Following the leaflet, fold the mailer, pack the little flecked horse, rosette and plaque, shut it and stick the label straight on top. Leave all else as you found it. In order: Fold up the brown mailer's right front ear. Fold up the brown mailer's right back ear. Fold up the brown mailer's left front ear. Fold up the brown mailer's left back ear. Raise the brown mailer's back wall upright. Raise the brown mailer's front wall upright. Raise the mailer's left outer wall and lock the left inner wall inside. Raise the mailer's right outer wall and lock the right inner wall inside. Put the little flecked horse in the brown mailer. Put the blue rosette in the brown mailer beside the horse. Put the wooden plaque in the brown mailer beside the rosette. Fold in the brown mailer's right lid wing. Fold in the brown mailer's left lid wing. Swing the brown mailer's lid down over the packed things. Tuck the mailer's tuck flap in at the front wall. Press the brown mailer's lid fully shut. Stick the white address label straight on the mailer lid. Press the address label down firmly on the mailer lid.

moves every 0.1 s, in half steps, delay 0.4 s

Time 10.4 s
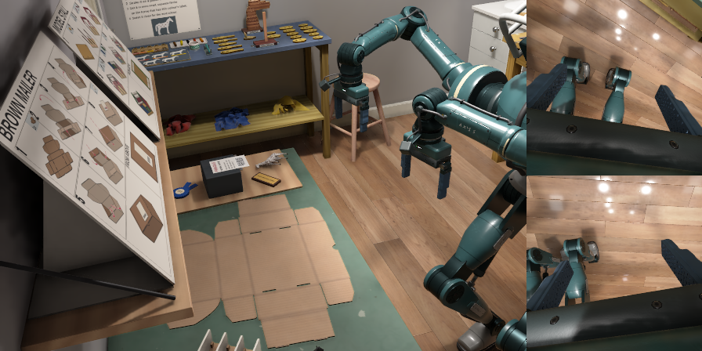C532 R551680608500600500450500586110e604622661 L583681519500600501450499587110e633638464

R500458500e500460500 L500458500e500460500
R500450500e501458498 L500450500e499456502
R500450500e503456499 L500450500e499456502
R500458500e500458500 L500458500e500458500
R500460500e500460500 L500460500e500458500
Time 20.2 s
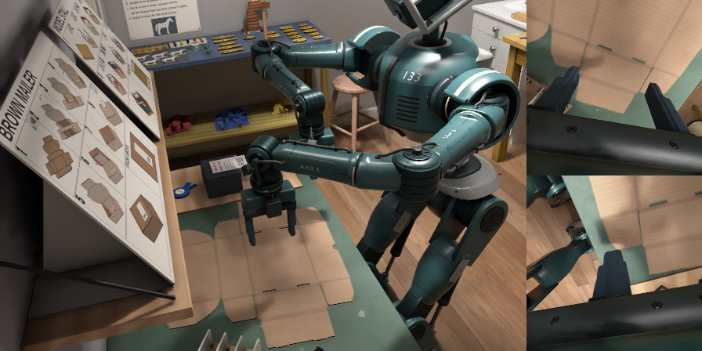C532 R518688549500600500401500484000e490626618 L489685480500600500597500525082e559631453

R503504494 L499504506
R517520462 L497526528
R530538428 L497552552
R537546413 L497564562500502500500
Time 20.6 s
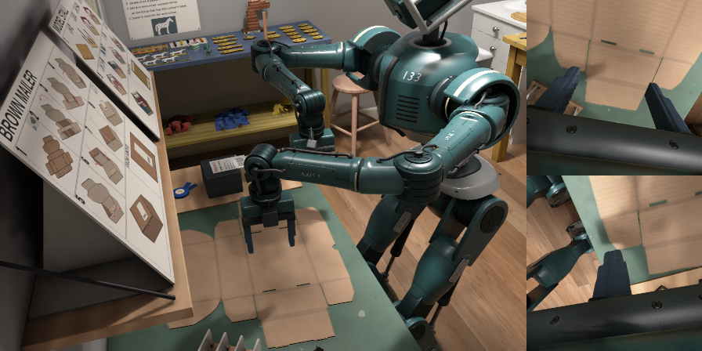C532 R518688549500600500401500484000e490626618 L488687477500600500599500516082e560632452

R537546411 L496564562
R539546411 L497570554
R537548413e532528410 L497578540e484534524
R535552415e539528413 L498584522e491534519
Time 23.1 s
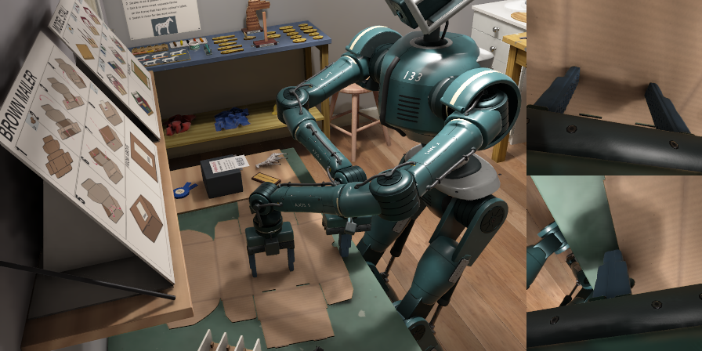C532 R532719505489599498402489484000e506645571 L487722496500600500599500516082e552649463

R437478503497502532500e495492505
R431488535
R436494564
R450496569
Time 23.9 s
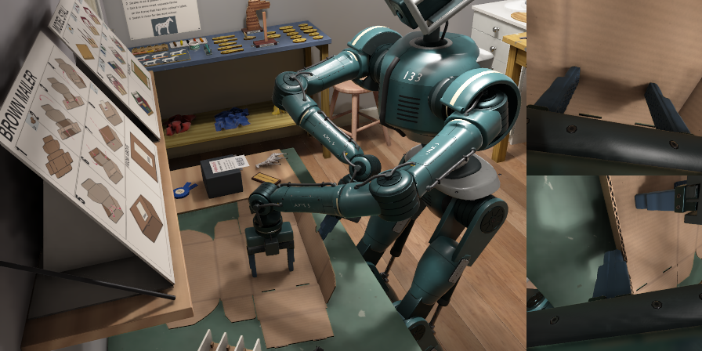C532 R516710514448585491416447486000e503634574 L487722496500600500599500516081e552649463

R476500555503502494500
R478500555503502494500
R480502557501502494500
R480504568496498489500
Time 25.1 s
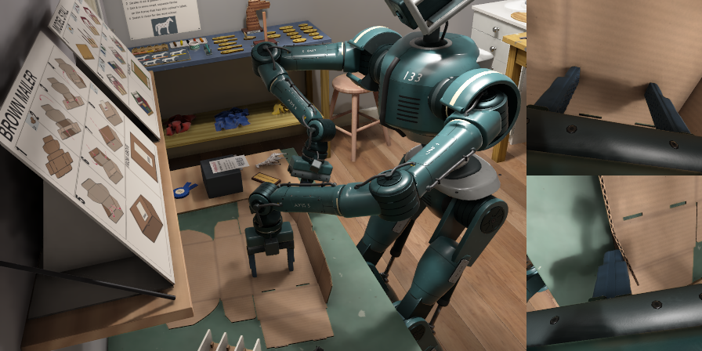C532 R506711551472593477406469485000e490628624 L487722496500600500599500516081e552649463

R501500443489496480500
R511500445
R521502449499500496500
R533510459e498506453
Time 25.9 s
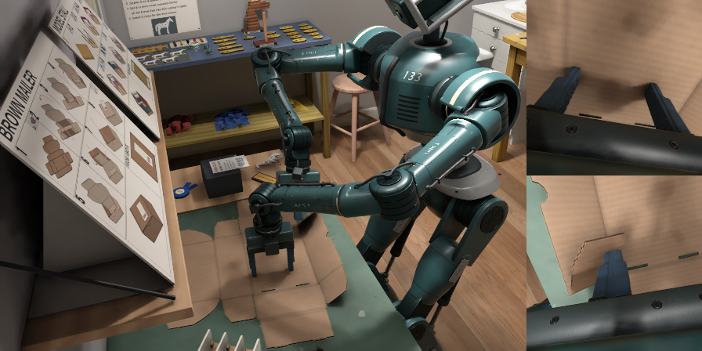C532 R506711531494594467402488484000e489631618 L487722496500600500599500516081e552649463

hold
hold
hold
hold
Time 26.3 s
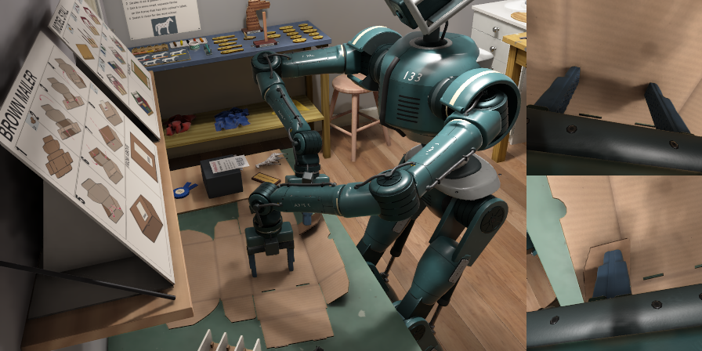C532 R511712529494594466402487484000e490633612 L487722496500600500599500516081e552649463

R496506497
hold
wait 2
R458496495501528496500 L510538500
R418490492501558494500 L510540500
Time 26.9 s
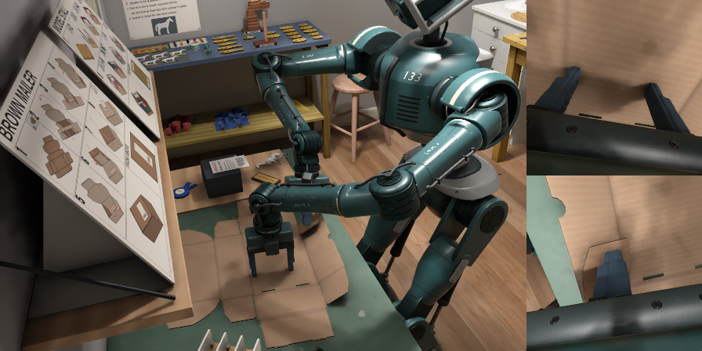C532 R511713529494594466402488484000e490633612 L487722496500600500599500516081e552649463

R403488496501568492500
R406490506499568492500e499494504
R412494528499568494500
R419498547499566494500
R424500556499566494500
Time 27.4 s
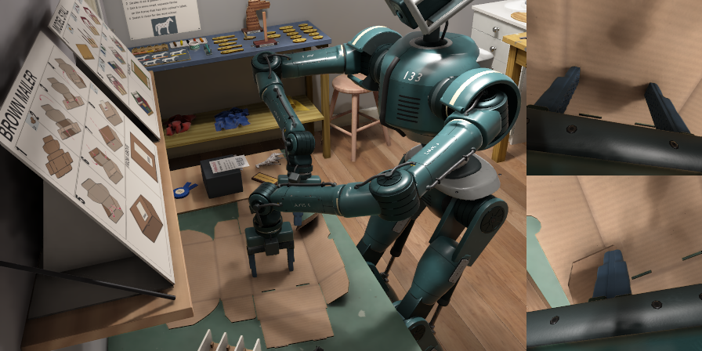C532 R502712528489594468401490506000e490633613 L487722496500600500599500516081e552649463

R427502561501568492500
R425506558501568492500e502498527
R424510556499566494500
R422512554499566494500
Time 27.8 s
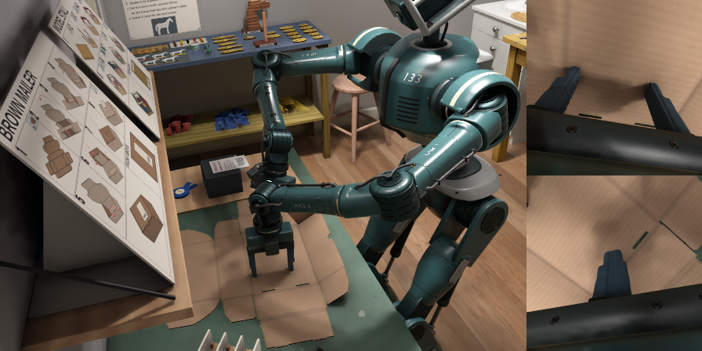C532 R483710534479595476416496554000e489633618 L487722496500600500599500516081e552649463

R425520550501562494500
R441540539501538496500
R459560526500512498500
R478554510e501522492
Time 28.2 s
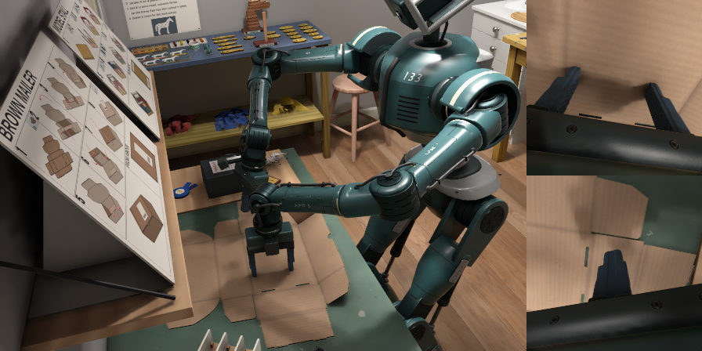C532 R464711549475596490460500592000e490634625 L487722496500600500599500516081e552649463

R493536495
R502518476
R504510464500500500500
R504504466
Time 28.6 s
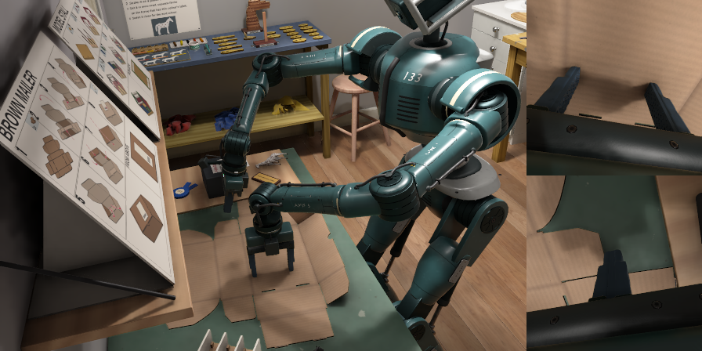C532 R454718556477597496484501599000e490639625 L487722496500600500599500516081e552649463

R504498478496498499500
R503490484486498498500
R503482482472498495500
R504478478461498493500
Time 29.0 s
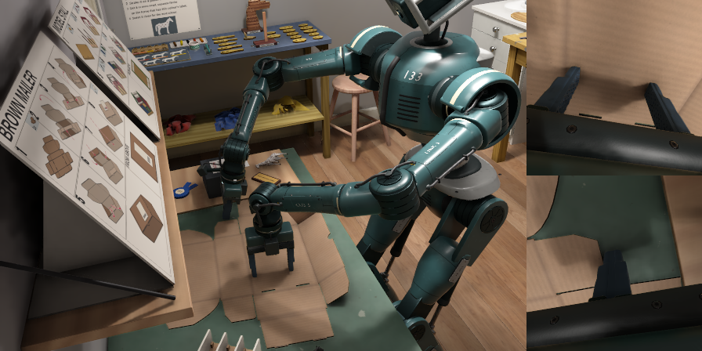C532 R453722554476597497484499599000e490641621 L487722496500600500599500516081e552649463

R506474475453498492500
R507470469455498492500e510506550
R509468461463498494500
R511470449478498496500
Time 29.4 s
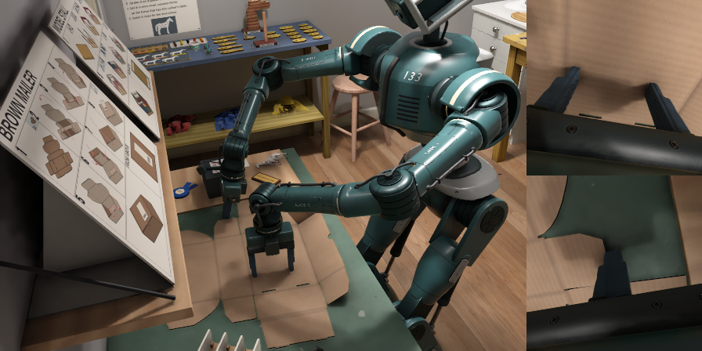C532 R453719553478596485484511598000e491641628 L487722496500600500599500516082e552649463

R510478441
R506484438502500500500
R507496434506500501500
R509510437508500501500
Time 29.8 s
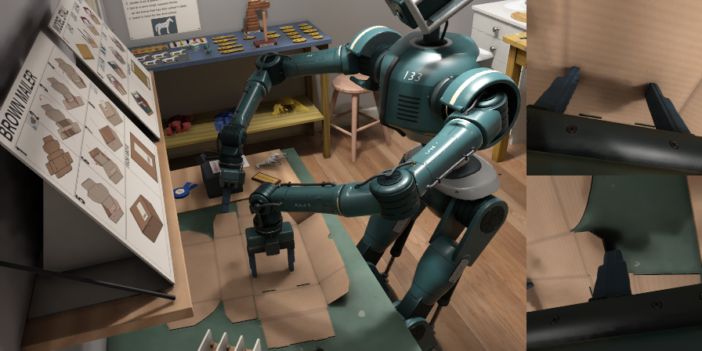C532 R454712548482589458485539591000e492642636 L487722496500600500599500517082e552649463

R508522442508500501500e495504432 L508540501
R506536450510500500500e499506433
R503540458510500502500
R501542472510500502500
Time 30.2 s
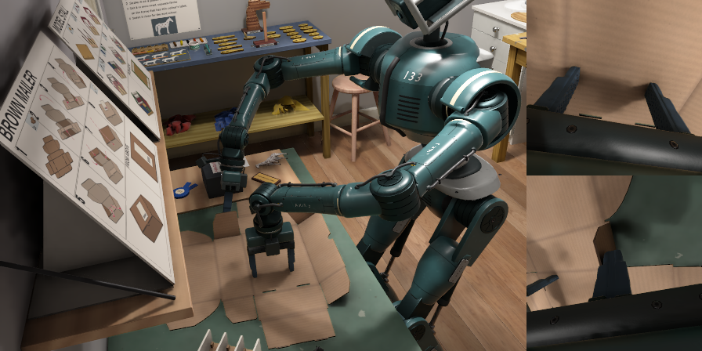C532 R456709536482590460485538591000e491641627 L487722496500600500599500517082e552649463

R499538484512500502500
R499524494
R498510498
hold
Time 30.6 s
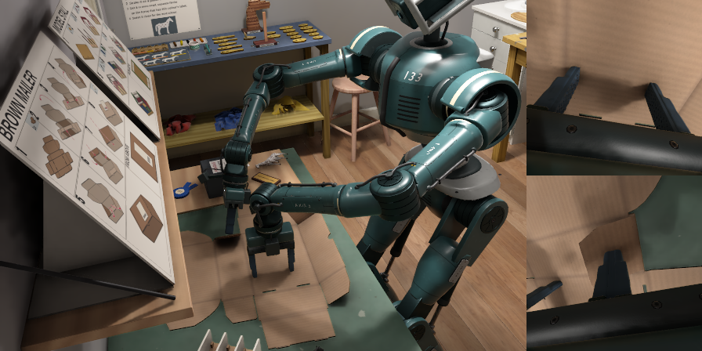C532 R458715525481592466485531594000e490643612 L487722496500600500599500517082e552649463

hold
R500468500
R500432502 L508534501
R499416504e491450515 L508500499
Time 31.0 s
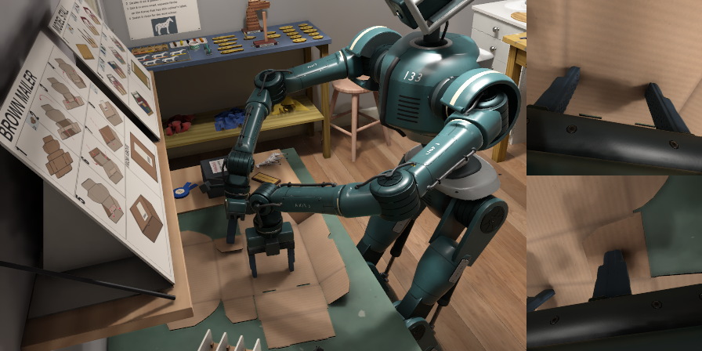C532 R459720523479593471484526595000e491645607 L487722496500600500599500517082e552649463

R504424503502494498540 L511458494500502502460
R526454500508470499540 L518416479500500510460
R551490499514444502540 L532402467501500518460
R560510496518434503540 L556424457501500520460e580454424
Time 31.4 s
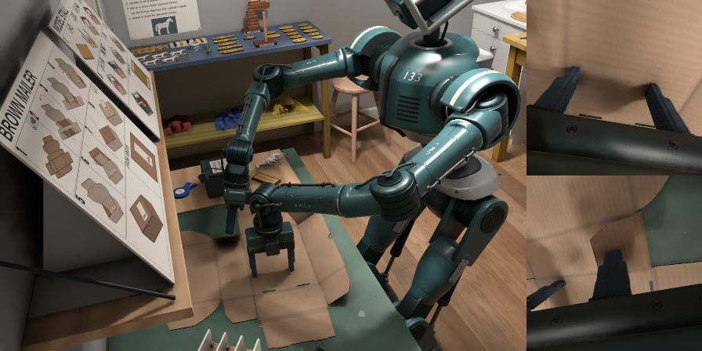C532 R459708524480593471484526595000e490638610 L488722496501600500599499516082e552649462

R560512494518432503540 L577452452501502520460e602470424
R560512494516432503540 L592476451501502520460e622488429
R560516496518432503540 L600492450501500520460e630492441
R556524493518430503540 L603502455501500520467
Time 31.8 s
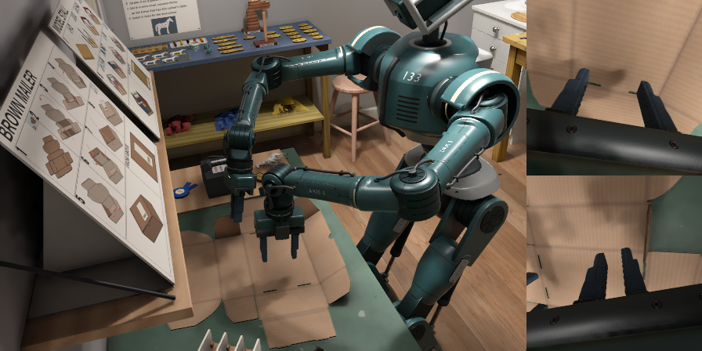C532 R468702524488596474451517586028e490635610 L495704489489599500598511516052e565639449

R548530490518432503540e507506459 L605508465501502520500
R540540489518432503532e510510451 L607522482501502518500
R531548487515432505500e513520447 L598542496501500518500
R521556485516432503500 L562570503501500520500
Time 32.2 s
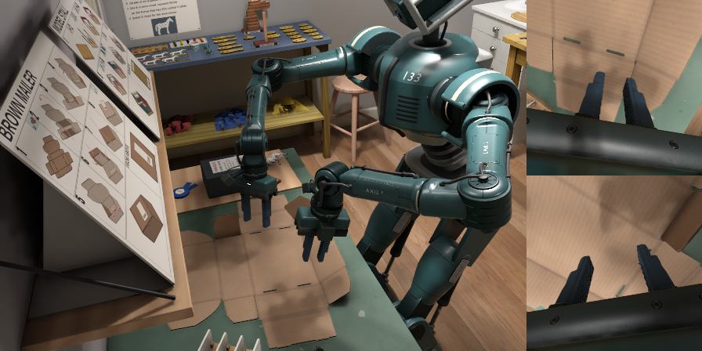C532 R480705523497598482417508556060e490635607 L514700479475597500595525516020e586637438

R515556486516436503500 L526592500499500518500
R508544489510460502500 L498578498490498512500
R503532496 L480544497484494509500
R500530502 L474500496489494506500
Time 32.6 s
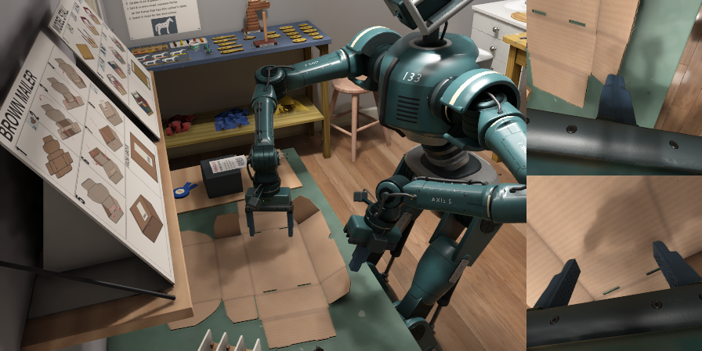C532 R488714520501600494400501507096e492638597 L535707475459591500590540516000e616638434

R500536502 L472470495496498501500
R500538502 L465462494499500494500
L453466492504500487500
L438480496516504480500
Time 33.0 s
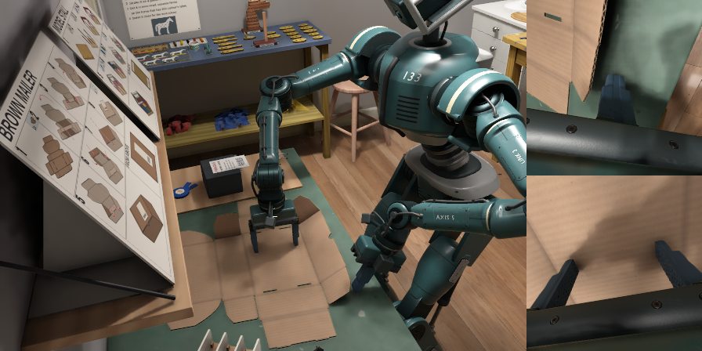C532 R489722518501600500402501483096e496643589 L534720475451587493585550515000e616643434

L428494504526506476500
R500540502 L426498520531508475500
L433498535533508475500
L452502557535508475500
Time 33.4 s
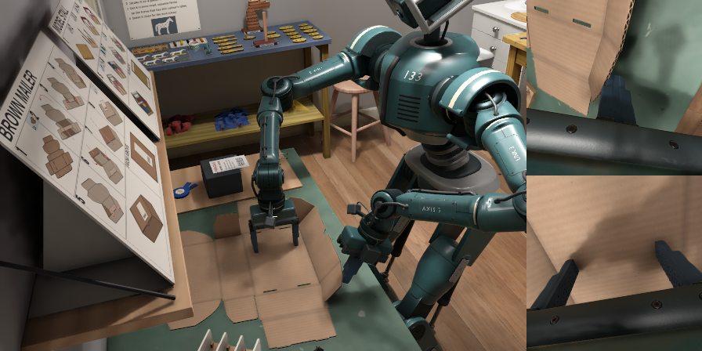C532 R489722518501600500402501483096e496644589 L526712474456590494588544515000e610642434

L470504566530508477500
L487502565518506487500e455502515
L500504559e476500508
L518510548e493502503
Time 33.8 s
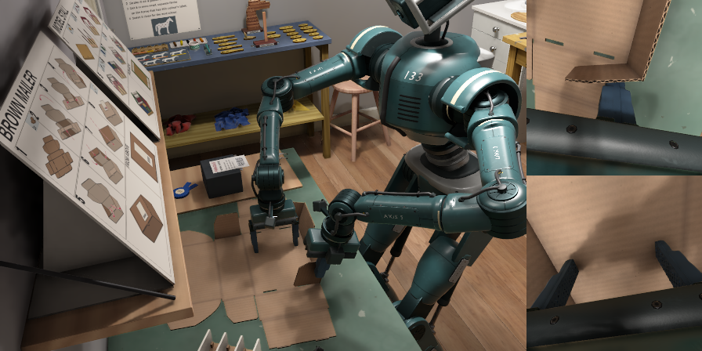C532 R489722518501600500402501483096e496644589 L513711480474595518596522518000e594642436

L528516537e506508499
L517512519e506508499
L503508505e502504500
Le502498498
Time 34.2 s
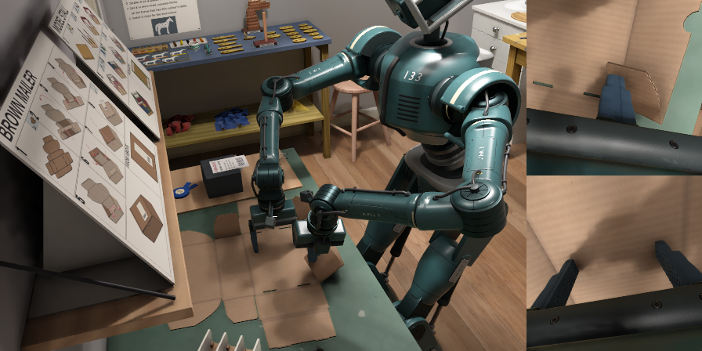C532 R489722518501600500402501483096e496644589 L513711495483594529598513516000e584643439

hold
hold
hold
L496502497
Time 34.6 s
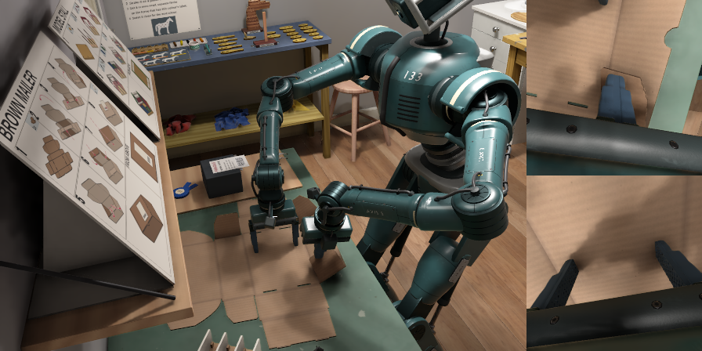C532 R489722518501600500402501483096e496644589 L515712498483594529598513516000e584645439

L490502496500494498500
L457498489503470496500
L423492477503446494500
L412492467503434494500
L416492457501432494500
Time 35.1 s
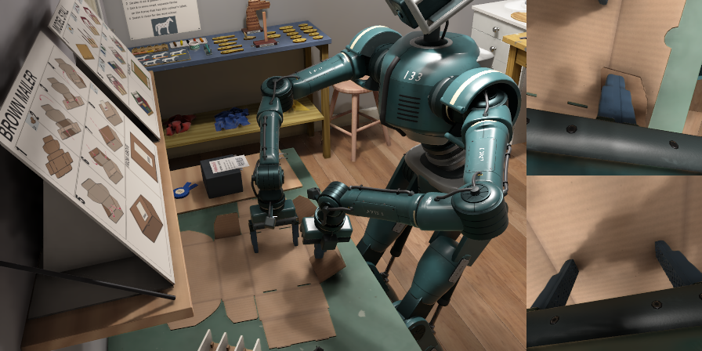C532 R489722518501600500402501483096e496644589 L515712498483594529598513517000e584644439

L429496441501432492500e471494513
L439498427503432494500e480490509
L447502418503432494500e485492508
L449502416503432494500
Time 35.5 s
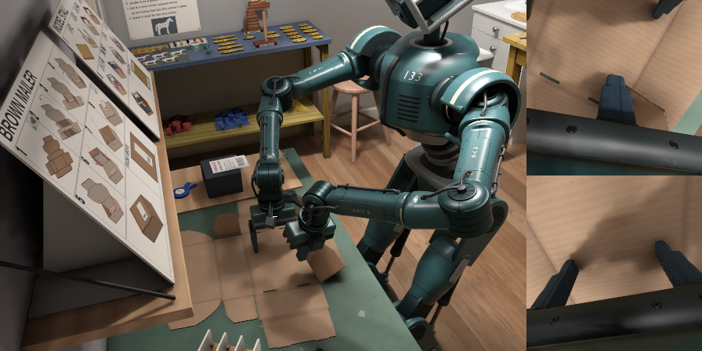C532 R489722518501600500402501483096e496644589 L500710493476594523583508555000e576645443

L449506418503432494500
L447510420501434494500
L444514422501434494500
L446520426501438494500
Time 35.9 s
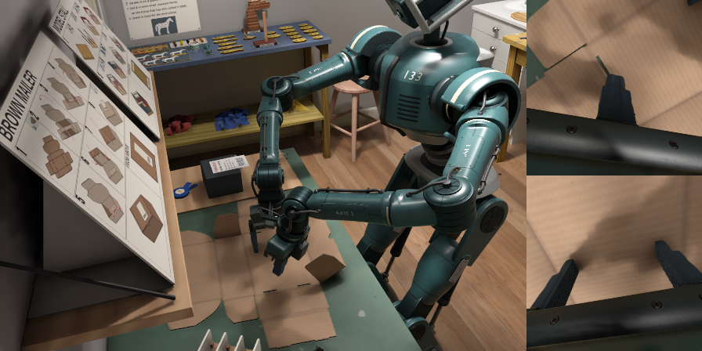C532 R489722518501600500402501483096e496644589 L489709479472595512550504586000e572643444

L455542442501460496500
L470562460
L485558481
L492538499
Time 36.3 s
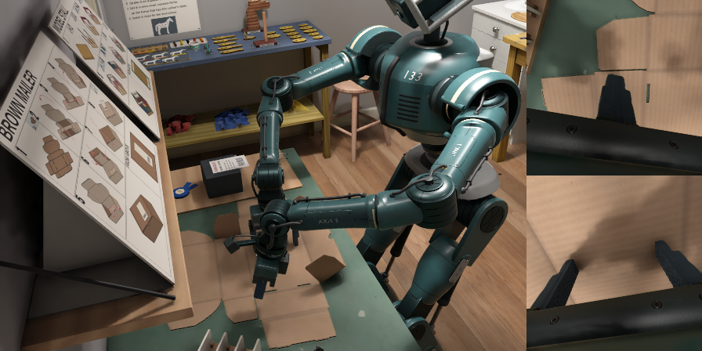C532 R489722518501600500402501483096e496644589 L477711462474597500501500600000e564644450

L491520519
L491510531500500500500e493496505
L492502523
L495496517504502499500
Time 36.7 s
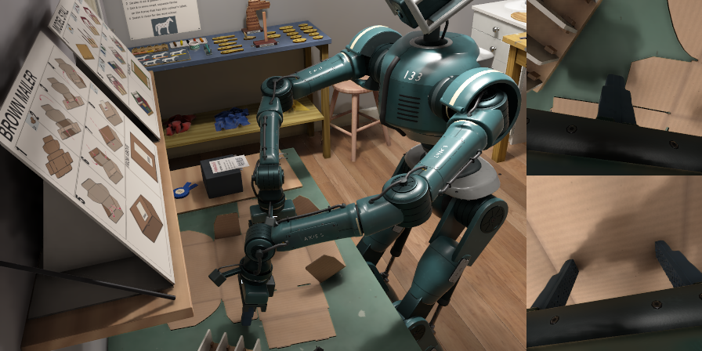C532 R489722518501600500402501483096e496644589 L471721453476597496483500599000e556650459

L495488517516502503500
L495486519528502505500
L494484523540504505500
L493482527548504506500
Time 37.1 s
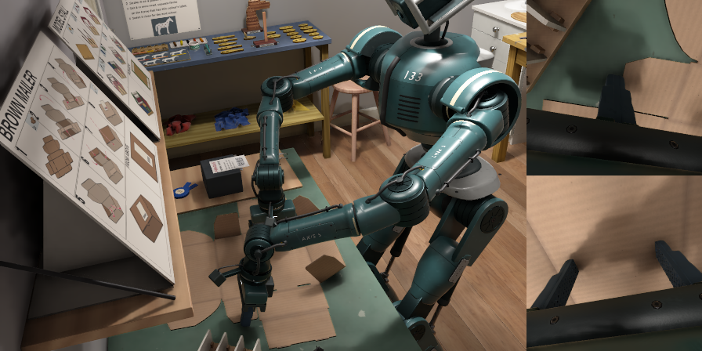C532 R489722518501600500402501483096e496644589 L470722455476597494482502598000e556650459

L492478535546502506500
L491476541538502504500
L489480553524504502500
L487484555
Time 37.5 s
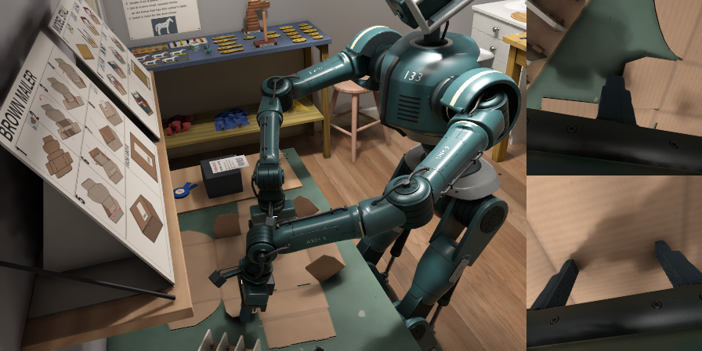C532 R489722518501600500402501483096e496644589 L470717456472595514483481597000e558650457

L487488555500500500500
L486498558494500499500e496490501
L486512560492500499500e488492508
L486526557492500499500
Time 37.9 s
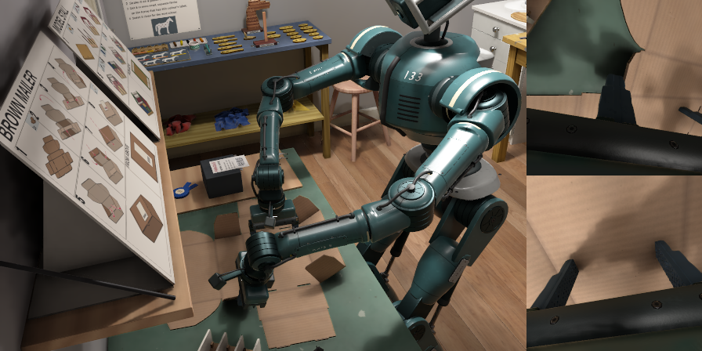C532 R489722518501600500401501483096e496644589 L469711463470589534485461591000e558651457

L488536547492500499500
L490544535490500496500
L492544523490500496500
L494538513490500498500
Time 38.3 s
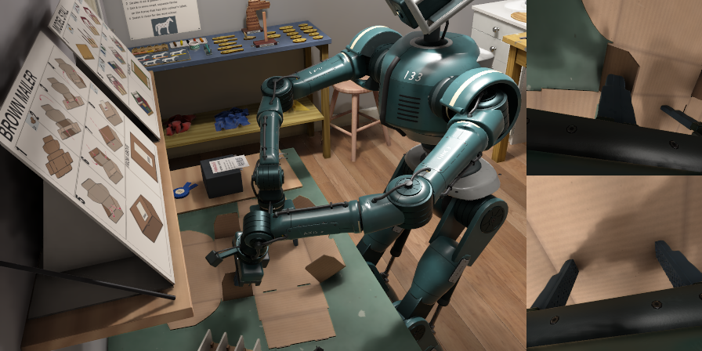C532 R489722518501600500401501483096e496644589 L467710476470590531485464592000e557650457

L495524505492500499500
L496506499
L496470499495500495500
L494434499489500492530
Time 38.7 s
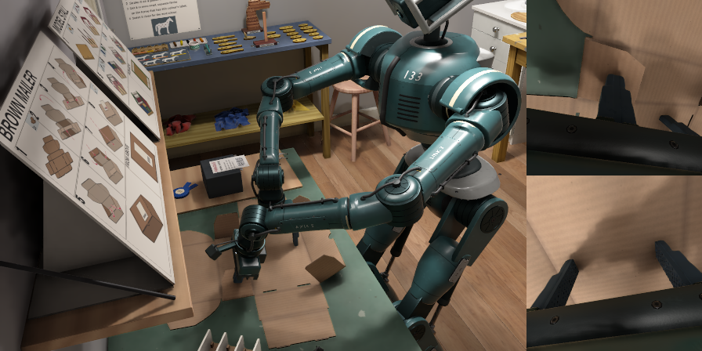C532 R489722518501600500401501483096e496644589 L465717485471593524484471594000e554652462

L493418495485500491500e486442500
L494424485483500491500
L493448460486502489500
L490482437486502489500
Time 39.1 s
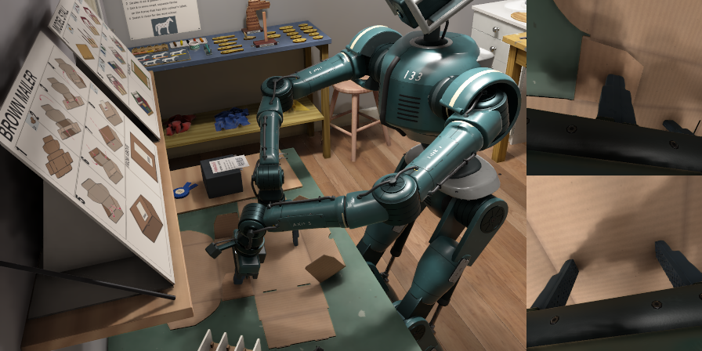C532 R489722518501600500401501483096e496644589 L465717486473594519483476596000e553651463

L487528447485500491500
L485562471485500491497
L486564485491500494500
L491544494496500497497
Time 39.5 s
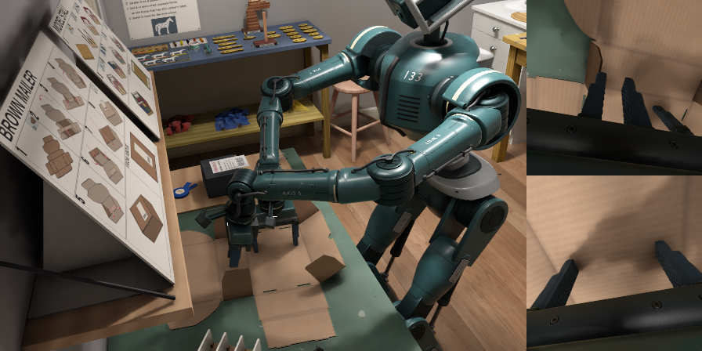C532 R489722518501600500401501483096e496644589 L464700482479597507483489598026e549640464

L495524495
L494510497500500500497
hold
L496506499500500500497
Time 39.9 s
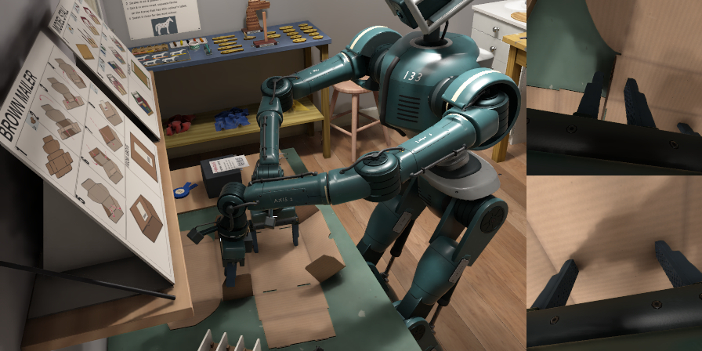C532 R489722518501600500401501483096e496644589 L462709475484599498483499599027e545643472

hold
L498506498500500500497
hold
L496504497502500500497
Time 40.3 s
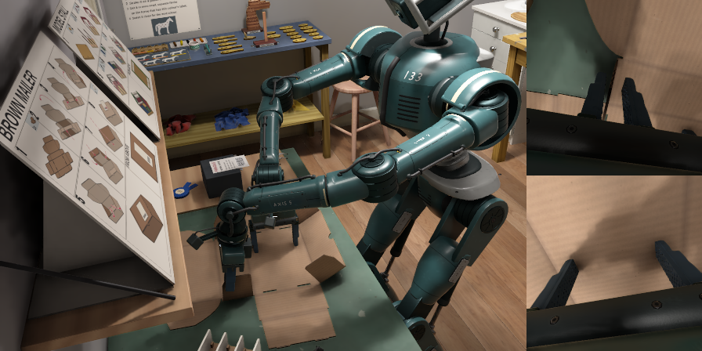C532 R489722518501600500401501483096e496644589 L462711474485599497483500599021e544645473

hold
L496506497500500498497
hold
L496506499500500498497
